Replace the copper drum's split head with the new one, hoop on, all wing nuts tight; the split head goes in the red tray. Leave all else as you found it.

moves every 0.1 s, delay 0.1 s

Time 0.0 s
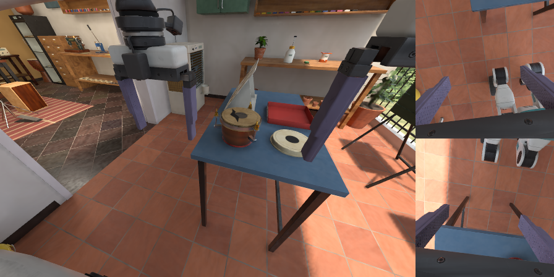C537 R557537282500600500405500531128e607483228 L476547319500600500595500469128e407493293 E518538

hold
B501500496
B503500486
B507500472
R501500500 L501500500 B510500458
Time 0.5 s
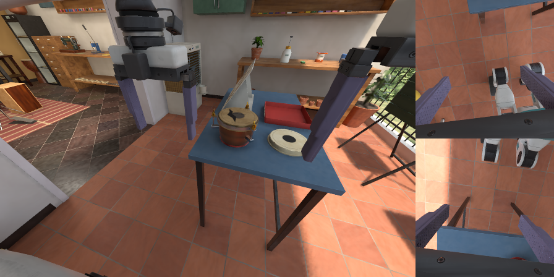C537 R557537282500600500405500531128e607483229 L476547319500600500595500469128e406493292 E518538

B513499446
L501500500 B515499437
B517499431
L501500501 B517499427
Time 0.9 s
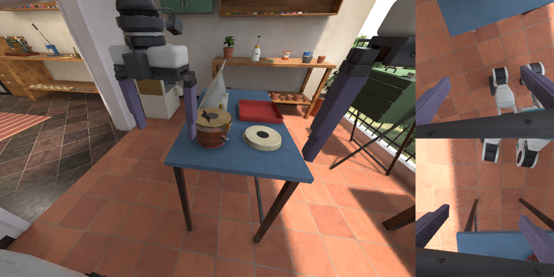C537 R557537282500600500405500531128e608483228 L477547319500600500595500469128e407493293 E518538

B517499426
R501500499 B517499429
B516499434
B514499442
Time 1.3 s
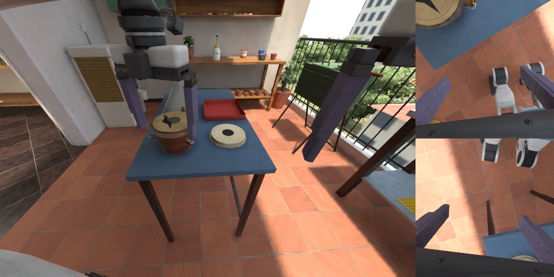C537 R557537282500600500405500531128e607483230 L477547319500600500595500469128e405493290 E518538

B511499452
R499500500 L499500499 B508500465
B505500478
B504500491
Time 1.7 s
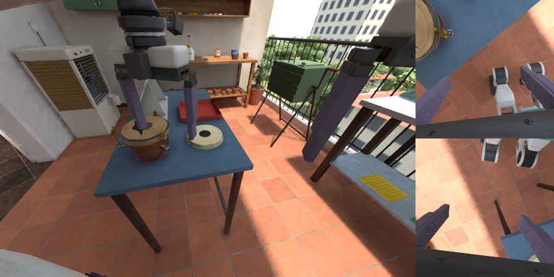C537 R557537282500600500405500531128e607483228 L477547319500600500595500469128e407493292 E518538

R499500500 L499500500 B511500499
L499500500 B525500502
B540500501
R501501503 B550500500
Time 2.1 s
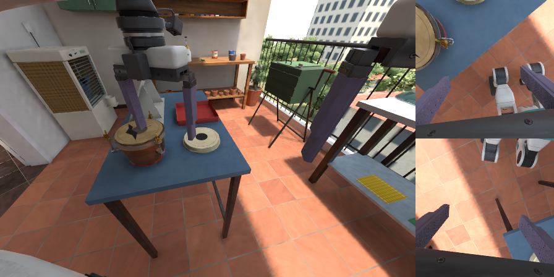C537 R557537282500600500405500531128e607483226 L476547319500600500595500469128e407494292 E518538

B553500500
B548500500
B538500500
B523500500
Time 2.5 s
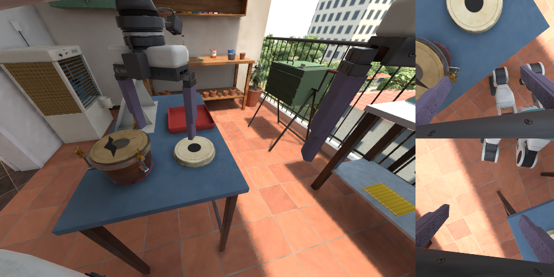C537 R557537282500600500405500531128e607483228 L476548319500600500595500469128e407493293 E518538

B508500503
B502500511
B505500524
B512500538
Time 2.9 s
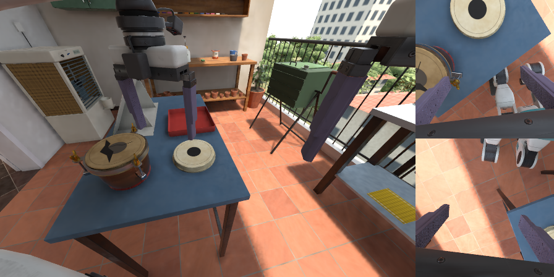C537 R557537282500600500405500531128e608483227 L476547319500600500595500469128e408494294 E518538

R500501502 L499501502 B517501551
B521501561
R499500501 B523501568
B524502572
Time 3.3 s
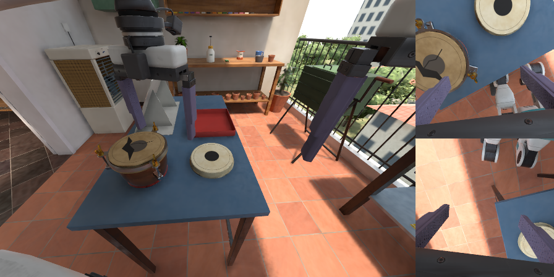C537 R557537282500600500405500531128e607483224 L476547319500600500595500469128e409494294 E518538

B523502573
L499500499 B523502572
B521501567
L500500500 B519501559
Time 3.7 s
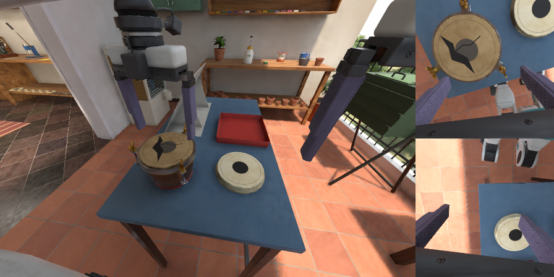C537 R557537282500600500405500531128e607483224 L476547319500600500595500469128e409494294 E518538

B515501548
B511500536
L501500500 B507500522
hold
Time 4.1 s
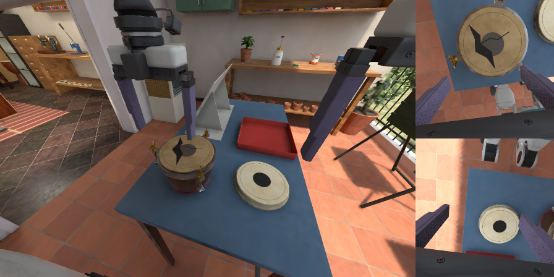C537 R557537282500600500405500531128e607483227 L476548319500600500595500469128e407494293 E518538

R501500499
hold
hold
hold
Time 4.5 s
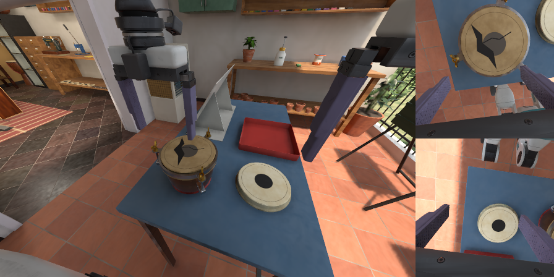C537 R557537282500600500405500531128e607483228 L476548319500600500595500469128e407494293 E518538

E497502
E484513
E466528
E456536
E465529
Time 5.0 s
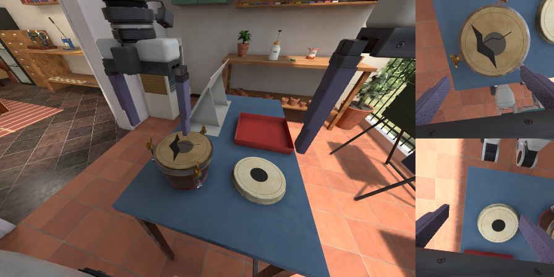C540 R554536286500600500403500526128e607482234 L471547318500600500597500475128e403493288 E515540

hold
hold
hold
hold
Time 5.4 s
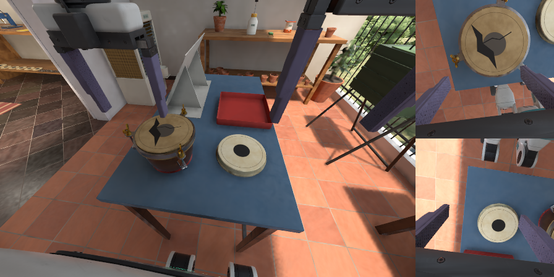C545 R547534292500600500401500514128e606480248 L461544315500600500599500486128e397490277 E508546

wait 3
L500500501
L501501504502502499500
L503503510504504498500
L505505515506505497500
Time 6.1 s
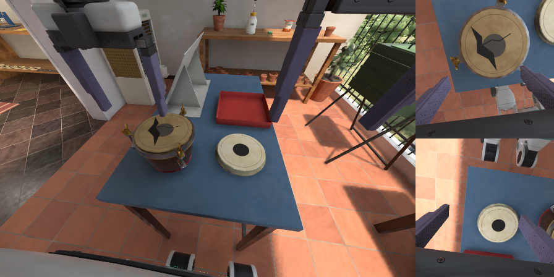C546 R546534293500600500401500514128e606480248 L461545316501600502599499484128e397491277 E508546

L506506520508507497500
L508506525511509496500
L509505530514511496500
L510504534516514496500e493508500
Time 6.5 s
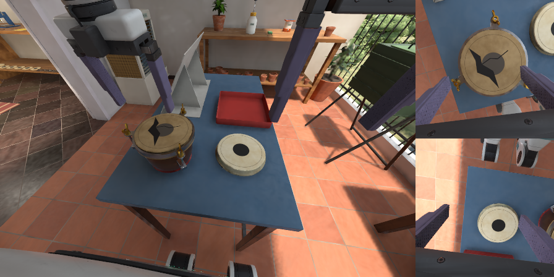C546 R546534293500600500401500514128e606480248 L464547327508598518595497470128e395494279 E508546

L512502538519517496500e492508499
L514499540521518496500
L516495542524520497500
L518490542527523499500
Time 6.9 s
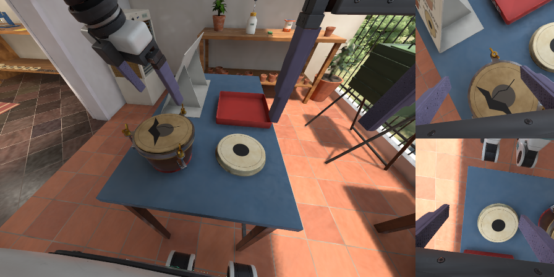C546 R546534293500600500401500514128e606480248 L470547345521588543584506446128e391499279 E508546

L519484540530525501500
L521478536533527502500
L523473530536528504500
L525468522539528506500
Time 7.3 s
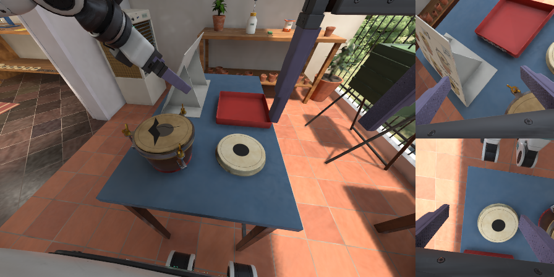C546 R546534293500600500401500514128e606480248 L478540359538567564561535429128e388504279 E508546

L528465512541528508500
L530466500541528509500
L531470487539528508500
L532477475536527506500e491513494
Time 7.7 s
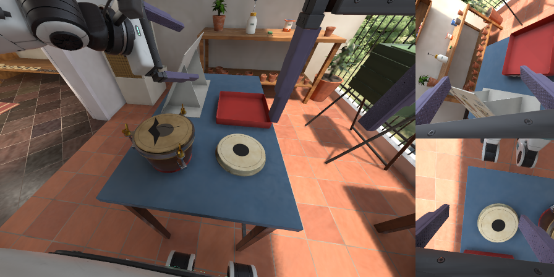C546 R546534293500600500401500514128e606480248 L490526362561531573524580445128e383512278 E508546

L533485464533527505500e493509494
L533491455531528505500e495507496
L529493450532528506500
L523492449538528509500
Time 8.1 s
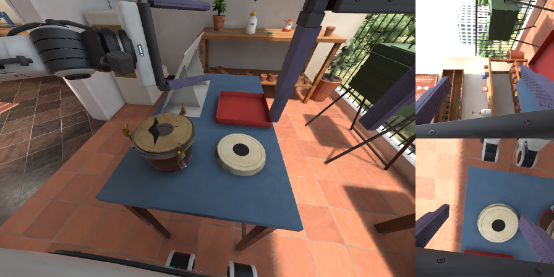C546 R546534293500600500401500514128e606480248 L504520346586506551501599487128e380516276 E508546

L516489452547528512500
L509489457555527514500
L503496464561525516500
L496505471563524517500e506491504
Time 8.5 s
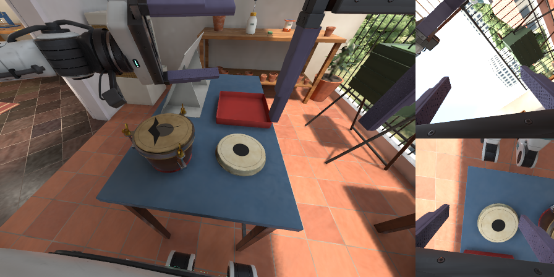C546 R546534293500600500401500514128e606480248 L510516326599501513491580560128e380516275 E508546

L488517477562525518500e506489503
L480527485559526519500e506490503
L472534494554526521500e506491504
L464537502549526522500e506491503
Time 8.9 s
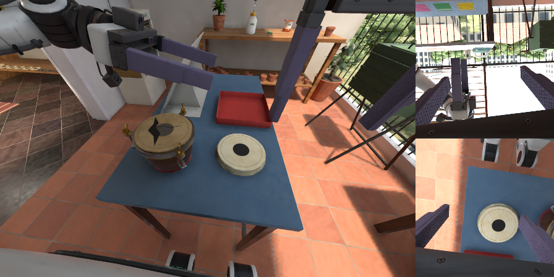C546 R546534293500600500401500514128e606480248 L504524317595529488512500599128e382512277 E508546

L457537510544526523500
L451534516538525524500
L446529520532523525500
L443523521527522526500
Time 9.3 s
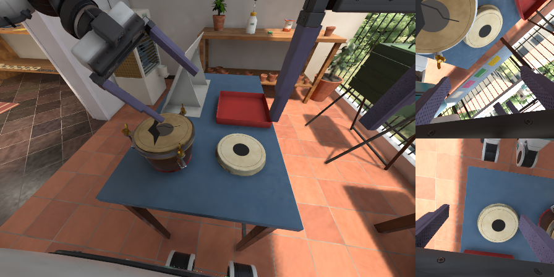C546 R546533293500600500401500514128e606480248 L484540322572568487555455570128e384509278 E508546

L442517521523521525500
L442511520518519524500
L444505518513516523500
L448500514510514521500
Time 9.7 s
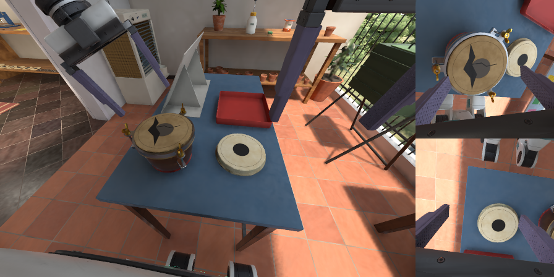C546 R546533293500600500401500514128e606480248 L458546331540591495586464535128e386507278 E508546

L452497511507512519500
L457495508505510517500
L464493506503508515500
L470493504502506512500
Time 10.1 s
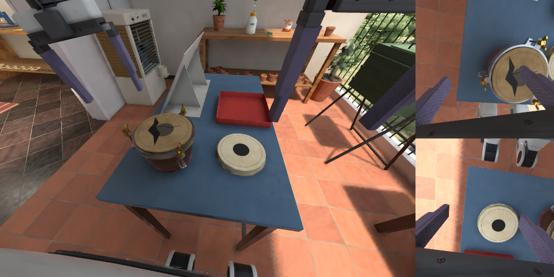C546 R546533293500600500401500514128e606480248 L436545335511599500598489515128e388503278 E508546

L476494502501504509500
L483495501500503507500
L490497501500502505500
L495499500
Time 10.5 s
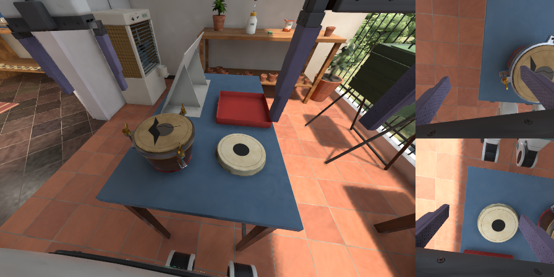C546 R546533293500600500401500514128e606480248 L428542336500600500600500510128e389502278 E508546

hold
L500500500
hold
hold
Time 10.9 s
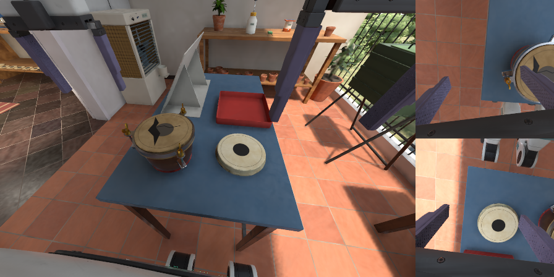C546 R546533293500600500401500514128e606480248 L428542336500600500600500510128e389502278 E508546

L500500500
R498501500500502500460
R491503502500513500460
R481506503500525500460
R471510505500538500500e474483503
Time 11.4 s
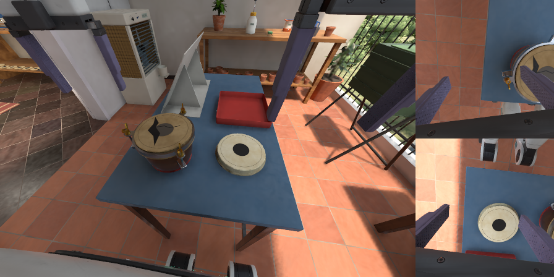C546 R545534293500600500402500522128e604479249 L428542336500600500600500510128e389502278 E508546

R465512506500547500460e466479502
R463513506500550500460e462480502
R463513507500551501472e462485503
R463513507501551501500e465492508
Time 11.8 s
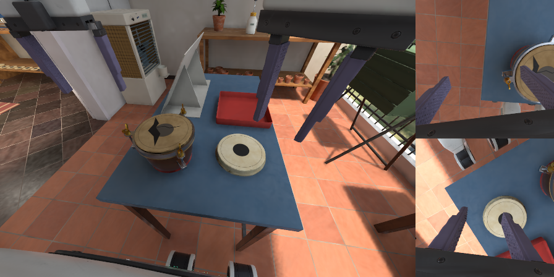C546 R531539295501600499436501577052e590471250 L428543336500600500600500510128e389502278 E508546

R462512507501551500500e465495509
R462513506500551501500e465497510
R462513507501551501500e464497508
R463513507501551500500e464500508
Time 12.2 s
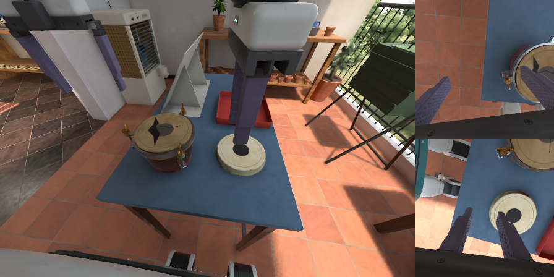C546 R512546299500600499517501599045e570468255 L428542336500600500600500510128e389502278 E508546

R463513507501551500500e462502506
R462513507500551501500e464505507
R463513506501550501500e467508510
R465513506501549500500e472512513
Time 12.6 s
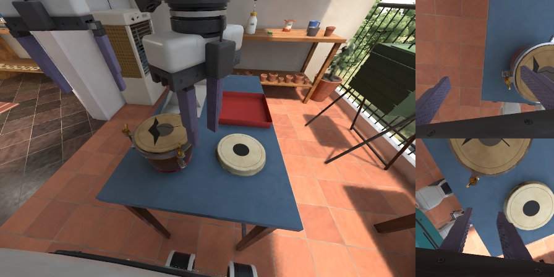C546 R498551301501600499575500566045e557469257 L428543336500600500600500510128e389502278 E508546

R469514505501544501500e478515515
R481516504500527501500e488512512
R493517501e495507507
R499511500e500502503
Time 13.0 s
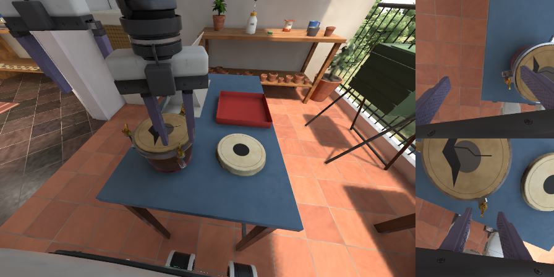C546 R485557303500600499599500513045e547475263 L428543336500600500600500510128e389502278 E508546

R500504500e501500501
Re501499500
hold
R500501500500501500500
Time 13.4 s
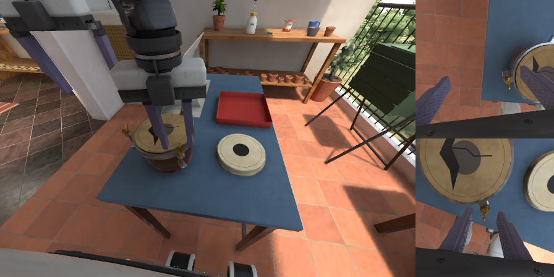C546 R485560303500600500599500512045e547476264 L428543336500600500600500510128e389502278 E508546

R500505500500503500500
R500510500501505500500
R501512500
R500510500
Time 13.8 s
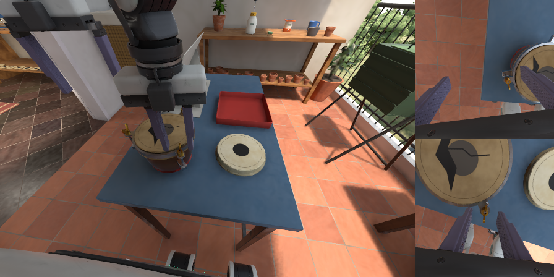C546 R485563303500600500600500507045e546476264 L428543336500600500600500510128e389502278 E508546

R500506500
hold
R500500500
R500500500500500500460
R500500500500500500460
R500500500500500500460
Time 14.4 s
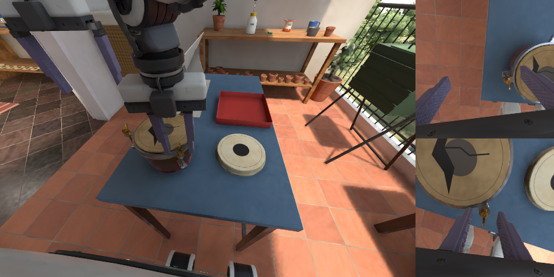C546 R485565303500600501600500507045e546476264 L428543336500600500600500510128e389502278 E508546

hold
R500500500500500500460
R500500500500500500478
hold
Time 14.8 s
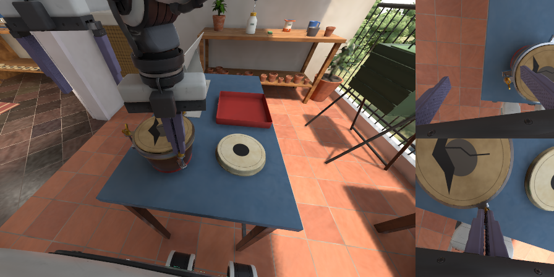C546 R485565303500600501600500507004e546476264 L428543336500600500600500510128e389502278 E508546

hold
R500500500500497500500
R500500500500480499500
R500500500500461499500
R500500500499453500500
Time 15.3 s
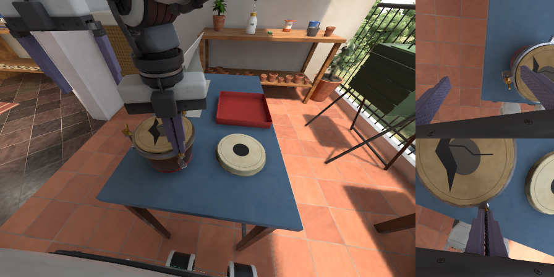C546 R485565303500600501598500519003e547477266 L428543336500600500600500510128e389502278 E508546

R500500500499455500540
R500500500499472500540
R500500500499490500540
R500500500499499500532
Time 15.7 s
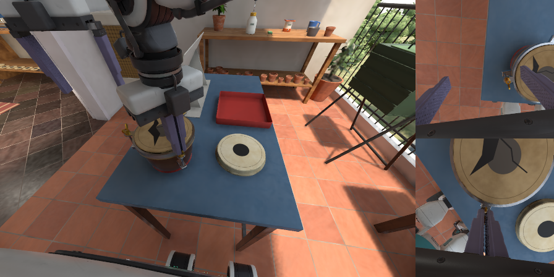C546 R485565303500600501570499571013e551481271 L428543336500600500600500510128e388502278 E508546

hold
hold
hold
Re504504504
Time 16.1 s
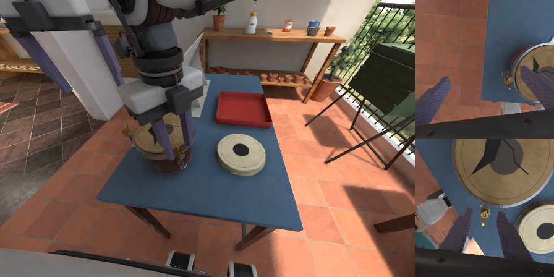C546 R485565303500600500570500572045e551482271 L428543336500600500600500510128e389502278 E508546

Re509511511
Re511516515
R499500500e509518516
R492500502e500517513
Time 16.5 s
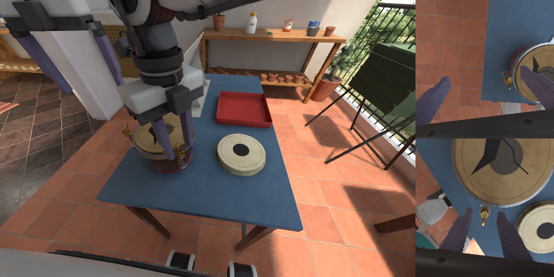C546 R485565303500600500570500572045e554486275 L428543336500600500600500510128e388502278 E508546

R485500503e488513507
R481500502
R482500499
R484500494e488505501
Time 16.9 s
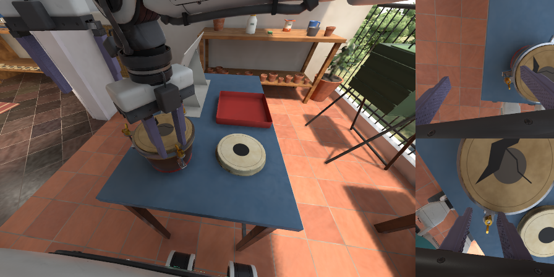C546 R480565304500600500570500572045e550491279 L428542336500600500600500510128e389502278 E508546

R487500489e494506503
R492500485e499503502
R498500483
R504500485
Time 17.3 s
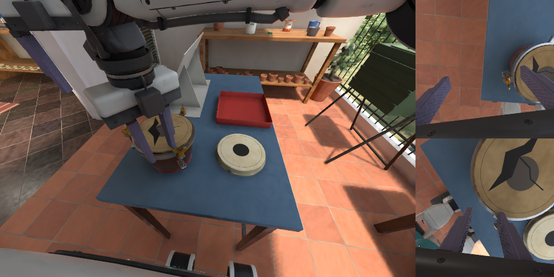C546 R475565300501600500570500572046e546493280 L428543336500600500600500510128e389502278 E508546

R508500487
R512500487500500500500
R514500487
R516499493
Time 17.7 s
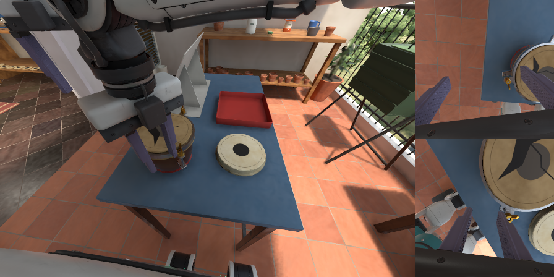C546 R477565294500600501569500572045e551491279 L428543336500600500600500510128e389502278 E508546

R516499499
R516500506
R514500511
R509500515
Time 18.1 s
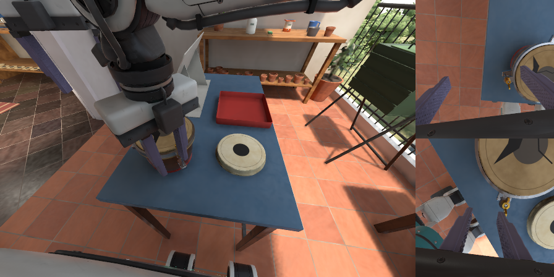C546 R484565293499600501569500572045e558490279 L428543336500600500600500510128e389502278 E508546

R503500517
R496500515
R491500513
R488500512
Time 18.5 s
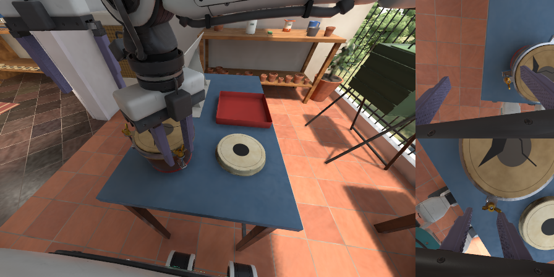C546 R485564300500600500570500572045e558492280 L428542336500600500600500510128e389502278 E508546

R486501512
R485501507
R484500501
R484499494
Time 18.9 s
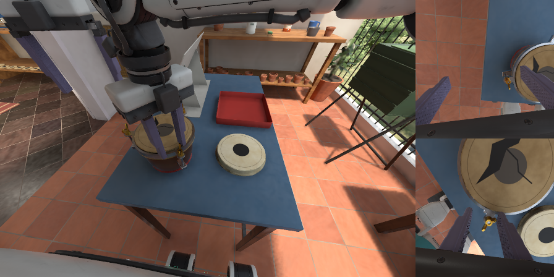C546 R480565304501600500570500572046e551494281 L428543336500600500600500510128e389502278 E508546

R486500489
R491500485
R498500483
R504499485
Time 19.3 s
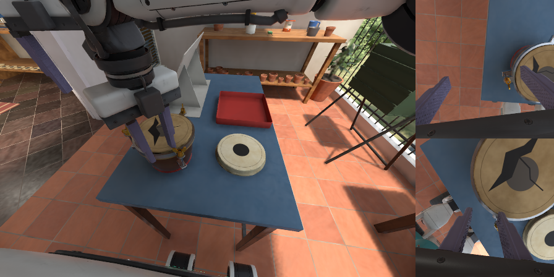C546 R474565300501600501570499572046e546494280 L428543336500600500600500510128e389502278 E508546

R509499487
R512499487
R514500487
R515500493
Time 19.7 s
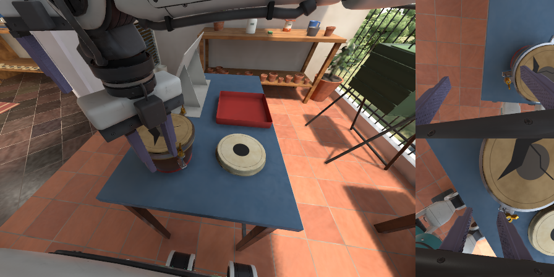C546 R477564294500600501569500572045e551491279 L428543336500600500600500510128e389502278 E508546

R516500499
R517500505
R515500510
R510500508
